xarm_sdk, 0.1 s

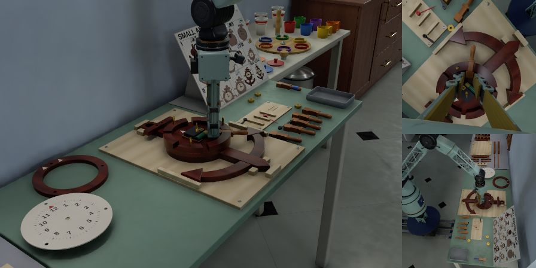R 858 -65 64, 0 0 -100, -62 78 0, 29. Base. Camera 175 898 657, 53 -71 -46, -80 -60 -1
arm.set_servo_cartesian([857.8, -64.5, 64.1, -179.9, -0.1, -141.6])
arm.set_gripper_position(140)
base.move(0.0, 0.0, 0.0)

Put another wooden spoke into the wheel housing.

arm.set_servo_cartesian([857.8, -64.5, 71.1, -179.9, -0.1, -141.6])
arm.set_gripper_position(182)
base.move(-0.1, 0.0, 0.0)
